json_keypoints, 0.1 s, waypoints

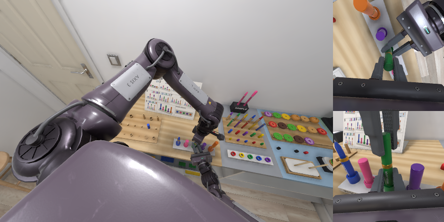R 438 32 65, 71 67 -22, 68 -73 0, 18. L 438 33 131, 0 0 -100, -100 5 0, 19. Base. Head 34 53. Camera 118 41 770, 50 34 -80, 55 -83 0
{"right": {"points": [352.0, -47.4, 91.7, 424.8, 46.3, 65.5, 450.5, 18.7, 65.4]}, "left": {"points": [438.8, 33.4, 250.5, 418.8, 34.3, 130.6, 457.7, 32.5, 130.4]}, "base": [0.0, 0.0, 0.000], "head": [0.587, 0.921]}

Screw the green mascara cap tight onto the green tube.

{"right": {"points": [351.6, -47.2, 91.3, 430.5, 40.0, 65.0, 444.1, 25.3, 65.0]}, "left": {"points": [439.4, 33.4, 249.9, 422.4, 42.3, 130.1, 453.2, 24.4, 129.7]}, "base": [-0.2, -0.1, 0.001], "head": [0.579, 0.921]}
